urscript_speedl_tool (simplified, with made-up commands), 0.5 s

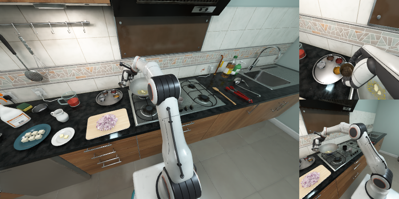R -242 495 767, -45 88 -15, -29 1 96, 36, tips 21 27 177, 22 104 178, 9 64 89, -14 61 80, -31 60 72. Base. Head -16 42. Camera 679, 0 67 74, 100 0 0

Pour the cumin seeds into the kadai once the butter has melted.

speedl(in_tool([0.000, 0.000, 0.000, 0.00, 0.00, 0.00]), a=5)
rq_move(216)
set_thumb([0.003, 0.001, -0.001])
set_index([0.000, 0.000, 0.000])
set_middle([0.000, 0.000, 0.000])
set_ring([0.000, 0.000, 0.000])
set_little([0.000, 0.000, 0.000])
set_base([0.000, 0.000, 0.000])
set_head([0.00, 0.00])
